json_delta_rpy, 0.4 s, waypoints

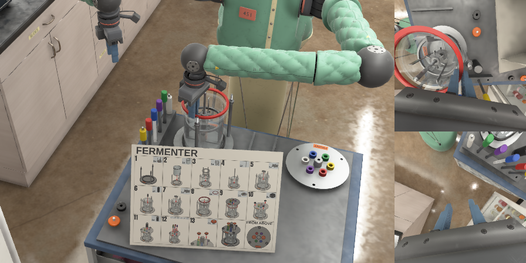R 555 -428 291, 0 0 -100, 78 63 0, 39. L 674 -119 210, 0 -1 -100, 96 -29 0, 9. Base. Camera 1897 185 1304, -71 -17 -68, -25 97 2

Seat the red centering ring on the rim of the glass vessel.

{"right": {"position": {"x": -0.1, "y": -0.5, "z": -0.2}}, "left": {"position": {"x": 0.4, "y": -0.4, "z": -1.3}, "rotation": {"roll": 0.1, "pitch": 0.1, "yaw": 0.0}, "grip": 0.00}}
